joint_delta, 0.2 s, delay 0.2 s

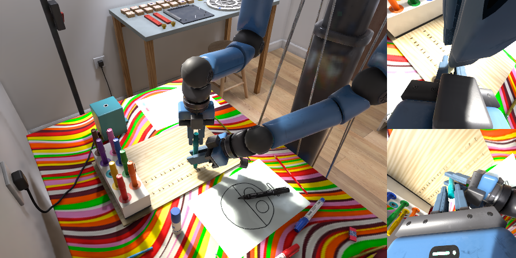R joints -7 3 104 0 -106 -35, 448 -167 135, 0 0 -100, -68 73 0, 19. L joints -37 6 67 50 -32 -64, 450 -174 54, 32 -75 -57, -92 -39 -1, 19. Torso joints 751. Base. Camera 905 205 711, -57 -47 -67, -64 77 0

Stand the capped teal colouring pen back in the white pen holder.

R500501504500495500481 L500500501498499502481 B500500500
